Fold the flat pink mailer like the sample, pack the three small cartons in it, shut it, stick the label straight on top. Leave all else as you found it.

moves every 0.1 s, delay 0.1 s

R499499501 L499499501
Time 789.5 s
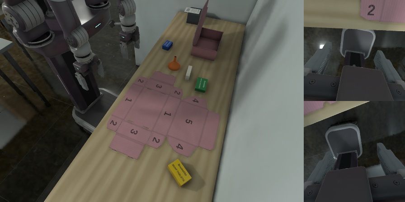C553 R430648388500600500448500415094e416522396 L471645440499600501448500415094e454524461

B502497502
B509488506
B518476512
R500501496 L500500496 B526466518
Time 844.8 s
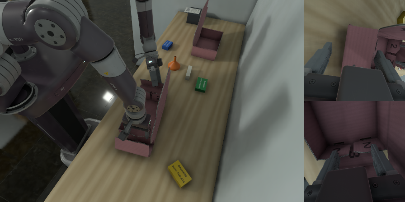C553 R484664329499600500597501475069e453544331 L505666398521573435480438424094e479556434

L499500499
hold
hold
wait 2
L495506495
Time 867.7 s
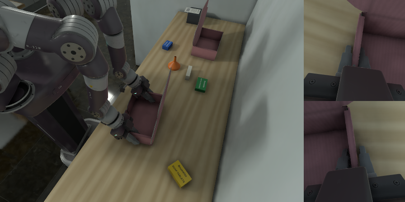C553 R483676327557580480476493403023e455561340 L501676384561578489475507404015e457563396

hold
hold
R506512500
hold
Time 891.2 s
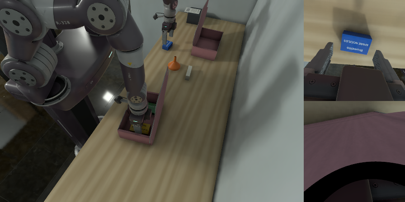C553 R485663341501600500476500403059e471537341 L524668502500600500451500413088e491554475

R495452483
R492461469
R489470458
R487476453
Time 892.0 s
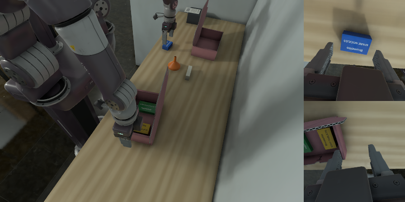C553 R478636310501600501476501403059e449517324 L524668502500600500451500413088e491555475

R487478455 L499499499
R491486471
R496495488
hold
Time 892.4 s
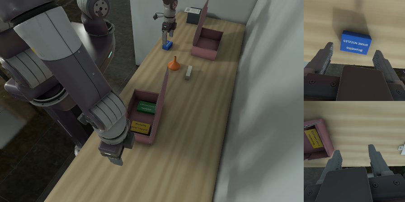C553 R475631297501600500476501403059e444515320 L524668502500600500451500413088e491555475

hold
hold
hold
R498500498 L499498499
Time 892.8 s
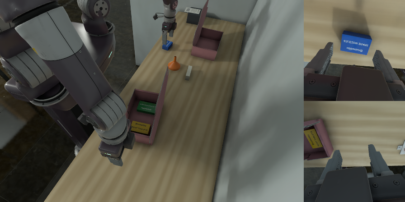C553 R475631297500600500476500403059e444515320 L524668502500600500451500413088e491555475

R498501498 L498497499
hold
hold
hold
L501510498500501500500
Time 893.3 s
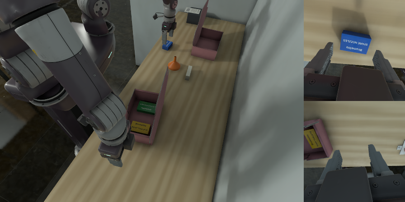C553 R475631297500600500476500403059e444515319 L524667502500600500451500413088e491554474

L502522497
L501526498500501500500
L500522499500501500497
L499515499
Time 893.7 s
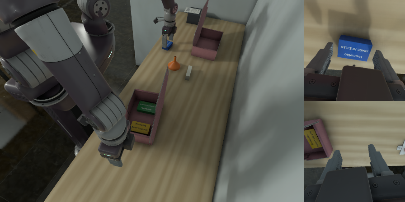C553 R475631297500600500476500403059e444515320 L524676501500600500450500413088e494562476

L498508500501500499497
L499503500
L499500499500500500497
hold
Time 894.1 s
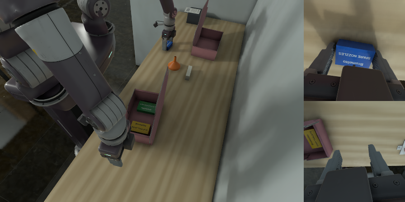C553 R475631297500600500476500403059e444515320 L524680501500600500450500413079e494564476

L499499500500500500497
hold
L499498500500500500497
hold
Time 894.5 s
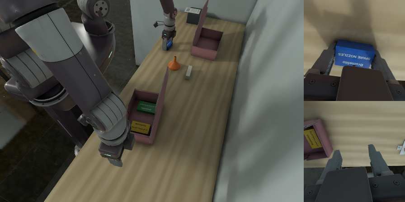C553 R475631297500600500476500403059e444515320 L524680501500600500450500413073e494565476

L499499500500500500497
L499499499
L499499499500500499497
hold
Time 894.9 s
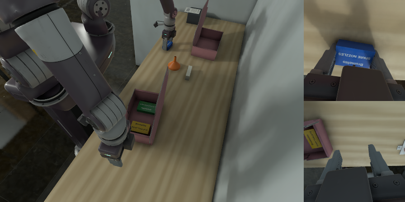C553 R475631297500600500476500403059e444515320 L524680501500600500450500413070e494564476

L499496500
L499484500
L499469500
L498456499
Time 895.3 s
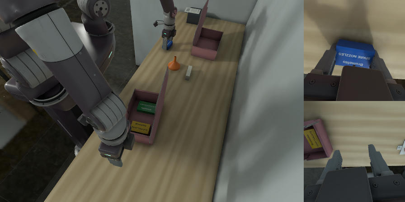C553 R475631297500600500476500403059e444515320 L524676501501600500450500413069e493559475

L497449497
L495448489500502501500
L491454479500506501500
L486471465500509501500
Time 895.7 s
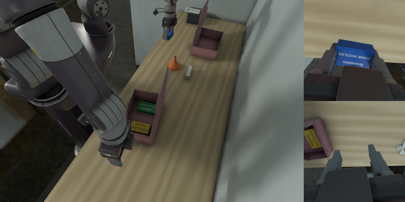C553 R475631297500600500476500403059e444515320 L523655498501600501448501415069e487542469

L482487454499512501500
L480497449499513500500
L479500448499514500500
L479500448499514501500
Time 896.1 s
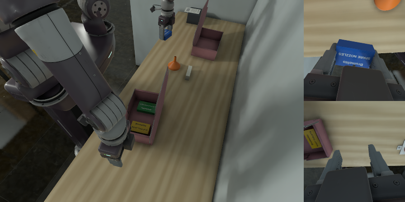C553 R475631297500600500476500403059e444515320 L516650479501600501434501425069e483533457

L479500448499514501500
L479501448500514500500
L479501449499513500500
L479500448499513500500
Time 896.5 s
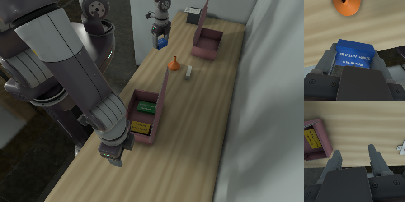C553 R475631297500600500476500403059e444515320 L508650457500600501420501440069e481529445

L480500448499514500500
L481500447499514500500
L482501446499514501500
L485501446499514501500
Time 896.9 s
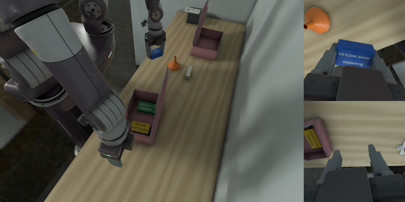C553 R475631297500600500476500403059e444515320 L501650435501600501410501457069e478526431

L486500446498514500500
L488500445498513500500
L489500445499513501500
L489500444499514501500e490504467
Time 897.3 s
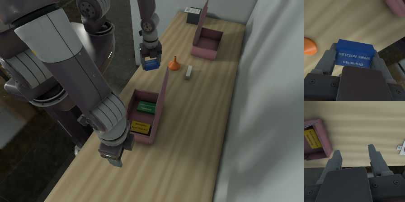C553 R475631297500600500476500403059e444515320 L496651412500600501403501475069e476526417

L490499445498514500500e489504470
Re499500500 L490499446498514500500e490505471
L490499445498514501500
L489500445499513501500
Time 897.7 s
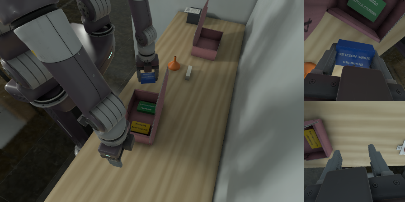C553 R474631297500600500476500403059e444515320 L492651390501600501400501496069e471529404

L489500445499513501500
L490500446498514501500
L491502448498513500500
L493513460499510500500
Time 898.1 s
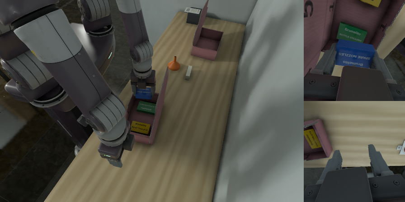C553 R475631297500600500476500403059e444515320 L489651366500600501401500515069e468533391

L495523474499507500500
L497517488
L498506497
hold
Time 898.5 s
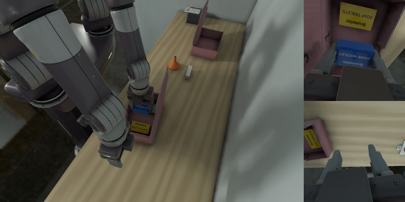C553 R475631296500600500476500403059e444515320 L488658357500600501403500523069e469539385

hold
hold
hold
L500500501
